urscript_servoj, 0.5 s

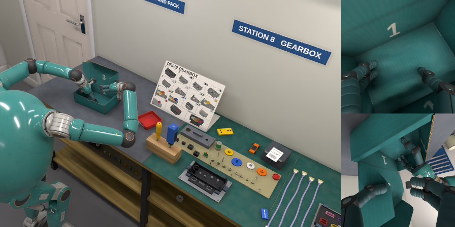R joints 61 62 -8 104 106 -67 -113, 558 -151 145, 26 84 -48, -90 39 20, 42, tips 0 -29 129, 12 30 131, -12 30 130. L joints 107 37 -69 100 -119 82 -33, 551 -46 22, 39 -17 -91, -48 -87 -5, 84, tips 0 51 146, 12 -50 147, -12 -51 146. Torso joints 359. Base. Camera -694 -1099 1273, 71 29 -64, 44 -89 9
servoj([1.0631, 1.0836, -0.1405, 1.8111, 1.8453, -1.1715, -1.9658]) # right
rq_move(169) # right
set_thumb([0.000, -0.029, 0.129]) # right
set_index([0.012, 0.030, 0.131]) # right
set_middle([-0.012, 0.030, 0.130]) # right
servoj([1.8597, 0.6498, -1.2025, 1.7539, -2.0705, 1.4314, -0.5743]) # left
rq_move(84) # left
set_thumb([0.000, 0.051, 0.146]) # left
set_index([0.012, -0.050, 0.147]) # left
set_middle([-0.012, -0.051, 0.146]) # left
set_torso([0.359])
set_base([0.000, 0.000, 0.0000])

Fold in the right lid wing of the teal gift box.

servoj([1.4433, 1.0037, -0.4268, 1.5693, 1.6818, -1.2913, -1.4950]) # right
rq_move(166) # right
set_thumb([0.000, -0.031, 0.130]) # right
servoj([1.8387, 0.6459, -1.2166, 1.7380, -2.0781, 1.4114, -0.5840]) # left
rq_move(89) # left
set_middle([-0.012, -0.048, 0.148]) # left
set_base([0.000, 0.000, -0.0001])
